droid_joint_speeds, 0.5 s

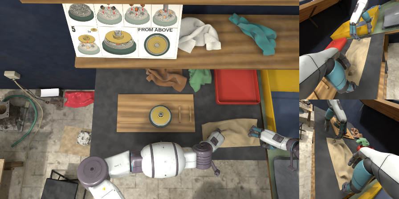R joints 72 57 -57 113 74 -56 -12, 649 -173 62, 1 2 -100, 53 85 2, 68, tips 21 14 153, 30 102 154, 6 102 155. L joints 91 54 -86 129 40 -58 50, 588 78 63, 2 -2 -100, -83 55 -3, 59, tips 22 -18 153, 30 -98 154, 6 -98 155. Torso joints 451. Base. Camera 458 383 1209, 25 5 -97, 19 -98 0

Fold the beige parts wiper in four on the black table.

[0.01, 0.00, 0.01, 0.01, 0.01, -0.02, 0.01, 0.43, 0.000, 0.000, 0.000, 0.000, 0.000, 0.000, 0.000, 0.000, 0.000, 0.01, 0.01, 0.01, 0.01, 0.02, -0.02, -0.01, 0.50, 0.000, 0.000, 0.000, 0.000, 0.000, 0.000, 0.000, 0.000, 0.000, 0.000, 0.000, 0.000, 0.000]
